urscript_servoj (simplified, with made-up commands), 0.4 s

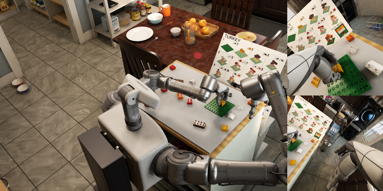R joints 75 68 -32 111 -105 101 -128, 560 -228 316, 0 0 -100, 100 0 0, 104, tips 9 -10 133, 25 112 135, 7 113 135, -11 113 131. L joints 61 38 -63 105 34 -87 80, 701 95 43, 1 0 -100, -99 -10 -1, 26, tips 15 -28 134, 25 -70 135, 6 -70 135, -11 -46 60. Torso joints 706. Base. Camera -313 -732 1291, 38 64 -67, 80 -59 -11
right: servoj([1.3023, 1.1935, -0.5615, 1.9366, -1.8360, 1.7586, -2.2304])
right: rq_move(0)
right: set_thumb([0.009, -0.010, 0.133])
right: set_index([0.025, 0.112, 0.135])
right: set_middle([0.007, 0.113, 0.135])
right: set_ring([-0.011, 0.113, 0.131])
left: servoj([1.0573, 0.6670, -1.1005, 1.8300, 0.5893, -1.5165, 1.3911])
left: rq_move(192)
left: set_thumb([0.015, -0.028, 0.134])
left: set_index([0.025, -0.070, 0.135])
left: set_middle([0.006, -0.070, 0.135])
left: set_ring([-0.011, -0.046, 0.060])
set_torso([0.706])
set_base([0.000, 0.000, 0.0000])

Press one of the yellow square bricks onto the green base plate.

right: servoj([1.3025, 1.1921, -0.5627, 1.9335, -1.8371, 1.7580, -2.2324])
left: servoj([1.0480, 0.6614, -1.1069, 1.8200, 0.5778, -1.5063, 1.3927])
left: rq_move(229)
left: set_thumb([0.017, -0.058, 0.123])
left: set_index([0.023, -0.055, 0.130])
left: set_middle([0.006, -0.056, 0.129])
set_base([0.000, 0.000, 0.0001])
